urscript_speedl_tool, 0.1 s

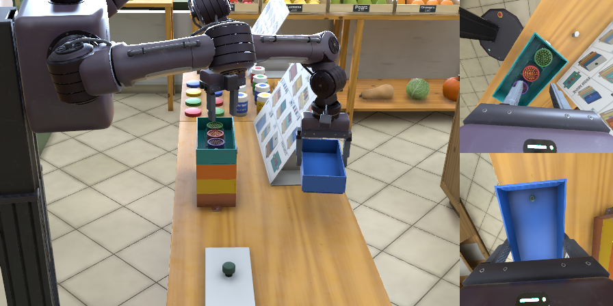R 236 695 1334, 1 100 0, -100 1 7, 99. L -8 628 1462, 0 100 0, 82 0 57, 55. Base. Camera 840, 1 45 89, 100 -2 0

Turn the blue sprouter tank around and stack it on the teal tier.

speedl(in_tool([-0.037, 0.161, -0.142, 0.03, -0.03, 1.22]), a=5) # right
rq_move(51) # right
speedl(in_tool([0.168, 0.201, 0.021, 0.01, -0.01, 0.10]), a=5) # left
rq_move(178) # left
set_base([0.000, 0.000, 0.00])
